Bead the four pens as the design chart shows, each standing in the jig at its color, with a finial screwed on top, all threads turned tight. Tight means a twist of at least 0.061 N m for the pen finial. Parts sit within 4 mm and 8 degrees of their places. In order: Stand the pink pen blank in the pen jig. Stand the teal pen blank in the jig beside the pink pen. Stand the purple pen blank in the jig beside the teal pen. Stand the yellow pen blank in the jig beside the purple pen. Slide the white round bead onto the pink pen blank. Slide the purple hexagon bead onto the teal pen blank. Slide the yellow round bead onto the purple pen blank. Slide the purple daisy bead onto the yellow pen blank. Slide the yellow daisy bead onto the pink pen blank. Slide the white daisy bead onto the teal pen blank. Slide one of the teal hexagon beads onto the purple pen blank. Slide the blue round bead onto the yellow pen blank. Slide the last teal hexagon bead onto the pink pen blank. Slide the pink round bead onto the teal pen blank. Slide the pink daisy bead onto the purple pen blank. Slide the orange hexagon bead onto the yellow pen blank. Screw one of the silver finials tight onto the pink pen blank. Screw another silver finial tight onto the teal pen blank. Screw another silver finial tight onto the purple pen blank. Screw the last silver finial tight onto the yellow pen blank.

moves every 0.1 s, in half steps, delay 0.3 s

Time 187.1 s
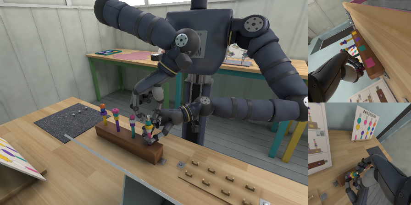C527 R494565356501600494400501491021t515529624i524565626m506565625r490540566l478539560e462494410 L494586353446526420583500444000t514460623i524446626m506450624r490457556l478458551e618569370

R501496504498400507500
R501498504498400507500
R501498504499402506500
R500498503499404506500
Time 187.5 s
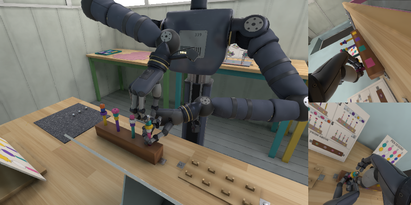C527 R494565356501600494435496424021t515529624i524565626m506565625r490540566l478539560e449490420 L494586353446526420583500444000t514460623i524446626m506450624r490457556l478458551e618569370

R500498503498408504500e463496550
R498496501498418504500
R500496500498432504500
R502496499498458501500
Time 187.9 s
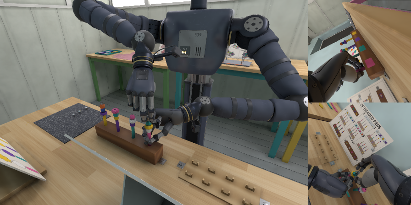C527 R494565356500600494506495400021t515529624i524565626m506565625r490540566l479539560e435491433 L494587353446526420583500444000t514460623i524446626m506450624r490457556l478458551e619569370

R500496500499484498500
hold
hold
R502498503500504500500t500501500i500498500m500499500
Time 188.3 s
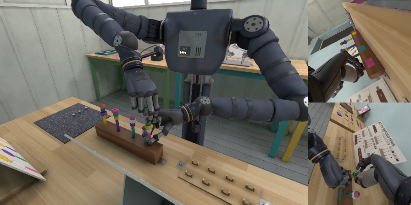C527 R493565356500600493546494412021t515529624i524565626m506565625r490540566l479539560e433490437 L494586353446526420583500444000t514460623i524446626m506450624r490457556l478458551e619569370

R502498503500508500500t500504500i500494500m500496500
Rm500496500
R504498502500502500500t500504500i500494499m500495500
Rt500503500i500494500m500495500
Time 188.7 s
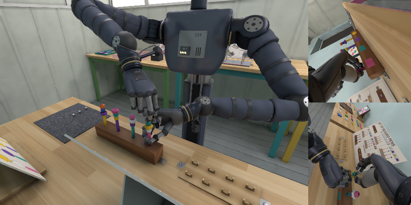C527 R493565356501600493545494411019t515530624i524564626m506564625r490540566l479539560e432490438 L494586353446526420583500444000t514460623i524446626m506450624r490457556l478458551e619569370

R502498503t500503500i500495500m500495500
Rt500504500i499500500m500495500
R501498504500504500500t500499500i500501499m500495500 Li493527485
R502498506502524499500t500501500i500497499m500500499
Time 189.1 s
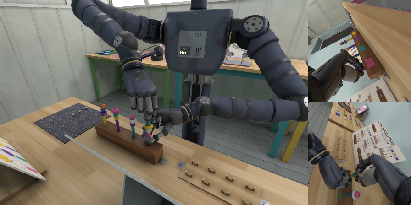C527 R493565356501600493544494410009t515534624i524557626m506558625r490540566l479539560e433490437 L494586353446526420583500444000t514460623i524446626m506450624r490457556l478458551e619569370

R504500505500548497500t500506498i499493498m500498498r500500499l500500499e503508490
R505498504499572496500t501511497i498491498m500496497r500500497l501500497e503530478
R504498505501590494500t502512496i498492497m500494497 L506500515
R504498505501598494500r500500497l501501497
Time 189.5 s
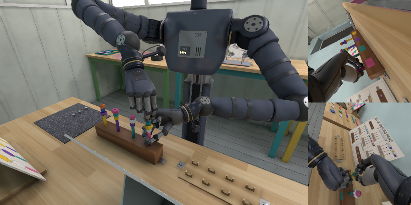C527 R493565356501600494536494407008t515534624i524558626m506556626r490540566l479539560e433489437 L494586353446526420583500444000t514460623i524446626m506450624r490457556l478458551e618569370

R505496504501600494500i498492497r500500497l501501497
R504496502501602494500r500500497
R504496502501602494500r500500497l500500498
R505496504502602496500e573504441
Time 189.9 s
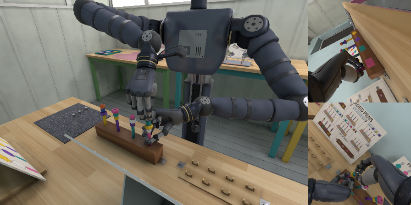C527 R494565356502600494464495407004t515537624i524555625m506556625r490540562l479540556e437493429 L494586353446526420583500445000t514460623i524446626m506450624r490457556l478458551e619569370

R505498504502602496500r500501497l500500498e573502448
R504496502501602494500
R504496502502602493500e560514463
R504498502502600493500r499501499l500501499e557508470
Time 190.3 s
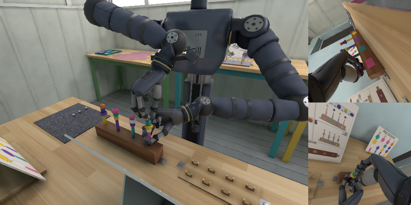C527 R494565356501600493409499459004t515536624i524555625m506555625r490540559l479540553e452494416 L494586353446526420583500445000t514460623i524446626m506450624r490457556l478458551e618569370

R504496502500600493500e538534474 Lt505468483m499509495
R504496502500600493500e520556480
R502498503502600493500r500501499l500501499e521540484
R502498503502600493500e520516490
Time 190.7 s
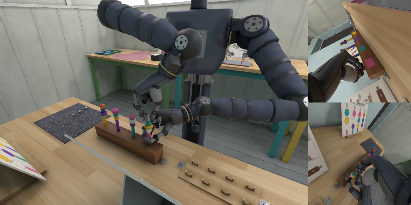C527 R494565356501600493407504535004t515536624i524555626m506555625r490541557l479540552e465497408 L494586353446526420583500445000t514460623i524446626m507450624r490457556l478458551e618569370

R504496502501600494500
R502496503500600493500
R500498503500600493500
R500498503500602493500e458504517
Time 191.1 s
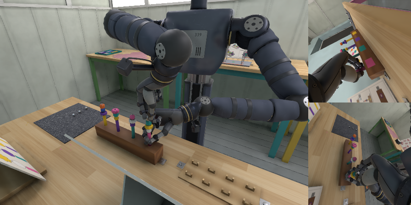C527 R494565355502600494459506591004t515537624i524555626m506555625r490542556l478542551e470505404 L494586353446526420583500444000t515460623i524446626m508450624r490457556l478458551e619569370

R501496502500602493500t502509497i498493498m500496498r500501500
R501496504501600494500t502508498i499494498m500496499
R500498503500600493500t502509497i498493497
R501498504500602493500t502511497i498492497m499495498
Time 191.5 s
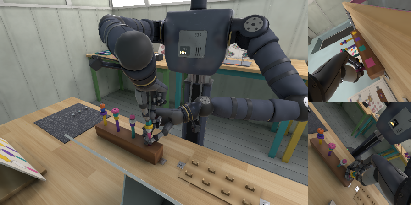C527 R494565355502600493526506596004t515537624i524555626m506555625r490542556l478542551e465508406 L494586353446526420583500444000t515460623i524446626m508450624r490457556l478458551e619569370

R501496504500602493500t502511496
R501496504500600493500
R501498504500600493500
R501498504500600493500
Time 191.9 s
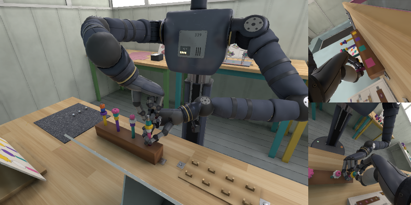C527 R493565355500600493591502541004t515536624i524555626m506555625r490543556l478542551e448509416 L494586353446526420583500444000t515460623i524446626m508450624r490457556l478458551e619569370

R501496504498596494500
R501496504498584494500
R504496505498568494500e509418523 Li492526486m497510494
R502496503499542496500
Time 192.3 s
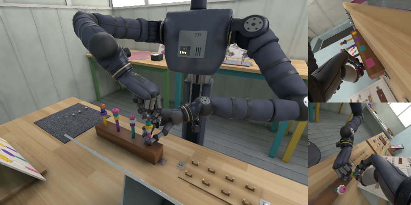C527 R493565356500600494594498466004t515537624i524555626m505555625r490543556l478542551e433504430 L493586353446526420583500444000t515460623i524446626m508450624r490457556l478458551e619569370

R502496503 Lm500508495
Rt501507498i498494498m501498499 Lm503503498
hold
Rt501506498i499494498m500498499 Lm500507496
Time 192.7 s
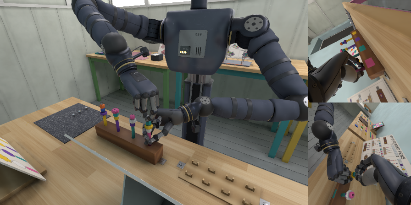C527 R493565356502600493572494431004t515537624i524555626m505555625r490543556l478542551e433489436 L494586353446526420583500444000t515460623i525446626m502452624r490457556l478458551e618569370

R502496503500496503500t500503499i500497499m499499499
R502496503500488503500t500500499i500501500m499500500
R502496503500472503500t500499500i499502500m500502500
R501496502500454503500t500498500i500503500m500503500
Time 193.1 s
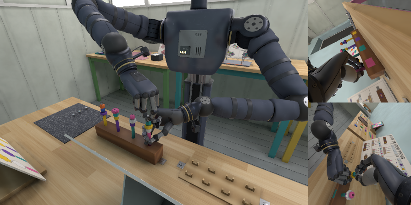C527 R493565356501600493572494431005t515536624i525556626m506555625r490543556l478542551e433489436 L494586353446526420583500444000t515460623i525446626m505451624r490457556l478458551e618569370

R501498502499432506500t500496500i500504500m500504500
R501500502499412506500t500493500i500508499m500507500r500498503l500499503
R504500502499400506500t500496500m501506500r500497504
R504498502498398507500i499504500r500498506l501498506
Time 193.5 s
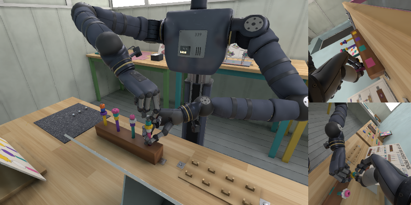C527 R493565356501600493589496454010t515534624i524559626m505557625r490543556l478542551e432497435 L494586353446526420583500445000t515460623i525446626m505451624r490457556l478458551e618569370

R504498502499398508500m501502500l500499504
R504498502499398508500l500500503
R507498502499398508500i500499500r500500502l500500502
R505498504498398511500r500500502
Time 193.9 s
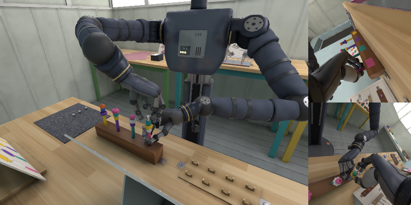C527 R493565355502600492596500527021t515529624i524566625m506564625r490540561l479540556e439508423 L494586353446526420583500445000t515460623i525446626m505451624r490457556l478458551e619569370

R504498502498398511500r500500502
R504498502498398511500r500500502l501500501
R504498502498398511500
R502496503497400510500
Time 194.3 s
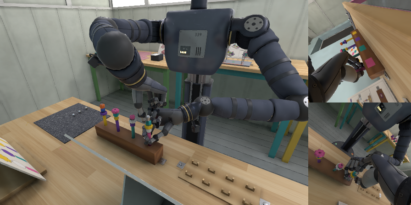C527 R494565355503600493549505587021t515529624i524565626m507565625r490540564l478540558e457510410 L494586353446526420583500445000t515460623i525446626m505451624r490457556l478458551e618569370

R502496503497400510500
R501498504497398510500
R502498506497398510500e489486506
R504496505497400510500
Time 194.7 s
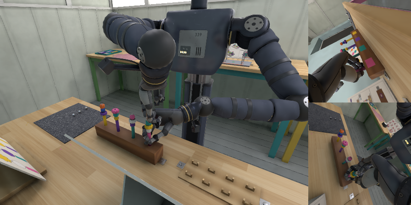C527 R494565355503600493474507596021t515529624i524565626m507565625r490540566l479540559e469507404 L494586353446526420583501444000t515460623i525446626m505451624r490457556l478458551e618569370

R505496504499400508500e483452518
R501496504499400508500e478440524
R502498506499400508500 Lt503468483i492527485m500506496
R499498506499400506500
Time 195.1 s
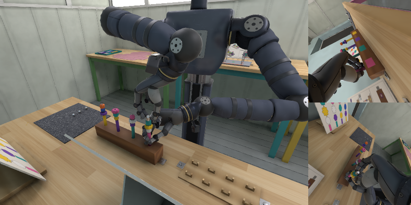C527 R494565356502600493413505550021t515529624i524565626m507565625r490540566l479540559e467503406 L494586353446526420583500444000t515460623i525446626m505451624r490457556l478458551e618569370

R501498504499400506500e440484540
R501496504498400507500
R501496504498400507500
R501498504498400507500
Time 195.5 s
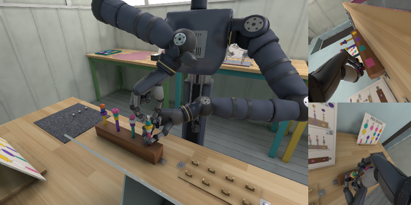C527 R494565356502600494403500474021t515529624i524565626m507565625r490540566l479540559e460492412 L494586353446526420583500444000t515460623i524446626m506451624r490457556l478458551e618569370

R501498504498400507500
R499498506499400506500
R500498503499402506500e447504559
R500498503499406506500
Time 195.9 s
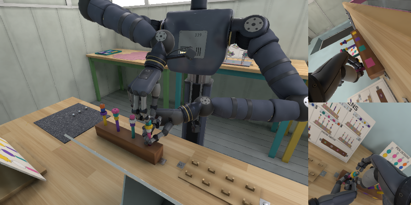C527 R494565356501600494450495414021t515529624i524565626m507565625r490540566l479540559e445491423 L494586353446526420583500444000t515460623i524446626m506450624r490457556l478458551e618569370

R498496501498418504500
R500496500498432501500
R500496500498454501500
hold
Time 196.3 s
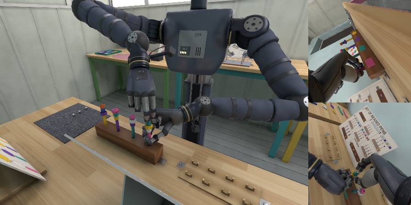C527 R494565357500600494521494402021t515529624i524565626m507565625r490540566l479540559e434491435 L494586353446526420583500444000t515460623i524446626m506450624r490457556l478458551e619569370

R501498502500496500500
hold
hold
hold
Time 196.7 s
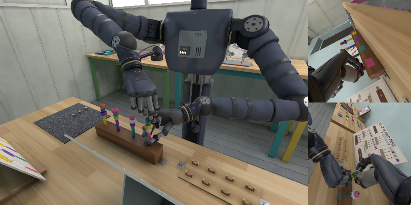C527 R493565356501600493547494412021t515529624i524565626m507565625r490540566l479540559e432491438 L494586353446526420583500444000t515460623i524446626m506451624r490457556l478458551e618569370

R502498503499504498500t500503501i500494500m500496501
R502498503499508498500
Rt500504500i500494500m500495500e505494496
Rt500506500i500494500m500494500
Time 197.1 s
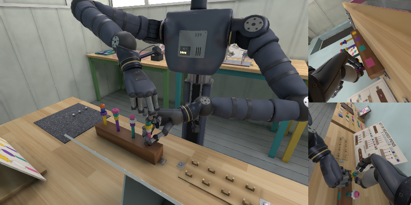C527 R493565356501600493547494412021t515529624i524564626m507565625r490540566l479540559e432491438 L494586353446526420583500444000t515460623i524446626m506451624r490457556l478458551e618569370

Ri500494500m500494500
Rt500505500i500497500m500494500
Rt500502499i499497499m500498499
R504500505498504501500t501507498i499495498m499497498r500500499
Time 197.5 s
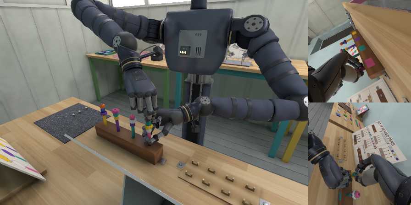C527 R493565356501600493544493411010t515533624i524558626m507559626r490540566l479540559e432491438 L494586353446526420583500444000t515460623i524446626m506450624r490457556l478458551e618569370

R504500505500524500500t501512496i498492497m499495497r500500497l500500497
R502500506502548499500t502514495i498492497m499494497
R504498505502572496500r500500497e504526479
R504498505500590493500i498492497m500494497r500500497l501501498
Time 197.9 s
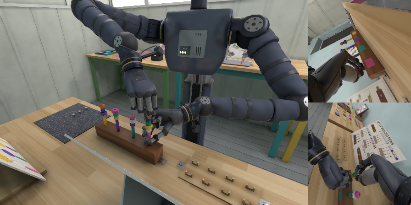C527 R493565356501600493541493409006t515535625i524556626m506556626r490540565l479540559e432490438 L494586353446526420583500444000t515460623i524446626m506451624r490457556l478458551e618569370

R502498503500598493500t502511496i498491497l501501498
R504498502501600494500r500500497l500501498
R505498504501602494500
R505498504501602494500t503512496r500501497l500500498
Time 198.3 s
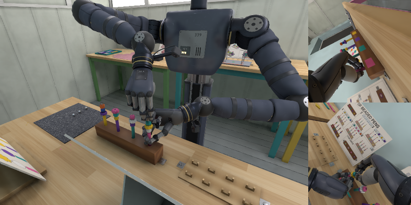C527 R493565356502600493484494402004t514537624i524556626m506556625r490540561l479540555e434494433 L494586353446526420583500445000t514460623i524446626m506451624r490457556l478458551e619569370

R505498504504602495500e575502440
R505498504504602495500l500501498e579496446
R504496502502602493500r499501499
R504498502502602493500e561514462
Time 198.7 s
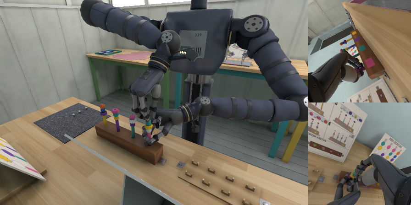C527 R494565356501600493419497441004t514536624i524555626m506555625r490541558l479541553e447495419 L494586353446526420583500445000t514460623i524446626m506450624r490457556l478458551e618569370

R504498502502602493500e556514468
R506496501500602493500r500501499l500500499e537544473
R504496502500602493500
R502498503502602493500e525530487
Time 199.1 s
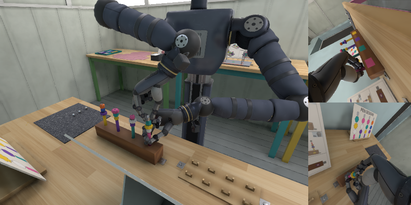C527 R494565356501600494401502516004t514536624i524555626m506555625r490542557l478542552e462496409 L494586353446526420583500445000t514460623i524446626m506450624r490457556l478458551e618569370

R502498503502600493500
R504498502500600493500e505516496
R501498502500600493500
R500496503500600493500
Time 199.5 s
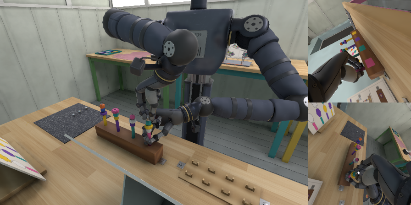C527 R494565355501600494442506581004t514536624i524555626m506555625r490542556l478542551e469504405 L494586353446526420583500445000t514460623i524446626m506450624r490457556l478458551e619569370

R500498503500600493500e454510519
R501498502500602493500
R500498503500602493500
R500498503500600493500
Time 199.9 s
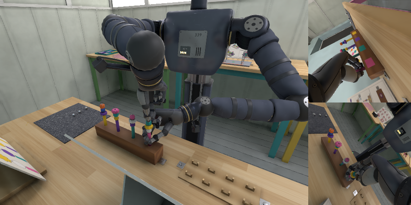C527 R494565355501600493516506599004t515536624i524555626m506555625r490542556l478542551e467508405 L494586353446526420583500445000t514460623i524446626m506451624r490457556l478458551e618569370

R501498504500600493500
R501498504500602493500e416488568
R501496504500602493500
R501496504500600493500
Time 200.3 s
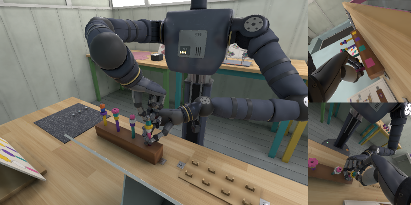C527 R494565355501600493575504566004t515536624i524555626m506555625r490542556l478542551e452510412 L494586353446526420583500444000t514460623i524446626m506450624r490457556l478458551e619569370

R501498504498600494500
R501498504498598494500
R502496506498584494500
R502496506498566494500
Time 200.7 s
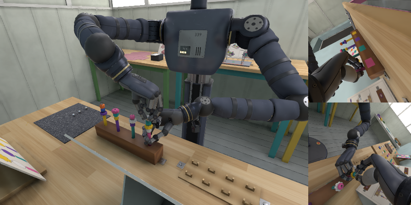C527 R493565355501600494599498485004t515536624i524555626m506555625r490542556l478542551e436506427 L494586353446526420583500444000t514460623i524446626m506450624r490457556l478458551e619569370

R501496504498540497500
R502496503499516498500
hold
hold
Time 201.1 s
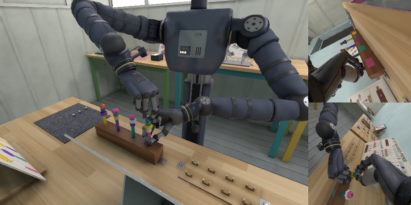C527 R493565356502600493574494433004t515536624i524555626m506555625r490542556l478542551e432492436 L494586353446526420583500444000t514459623i524446626m506450624r490457556l478458551e619569370

R502496503500494503500t502510497i498492497m500496498
R502496503500484503500t501504499i499497499m500498499
R502496503500468503500t500499500i500501500m500501500
R502496503498450504500t500498500i500502500m500502500
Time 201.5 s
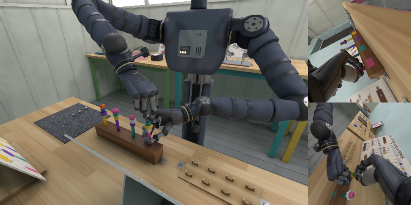C527 R493565356502600493572493430004t515536624i524555626m506555625r490542556l478542551e433489437 L494586353446526420583500445000t514460623i524446626m506450624r490457556l478458551e618569370

R501498502499426506500t500497500i500503500m500503500
R501498502500408507500t500497500i500503500m500504500
R504498502500400507500t500495500i500509499m500508500r500500503l500499503
R504498502498398507500i499507499r500499504
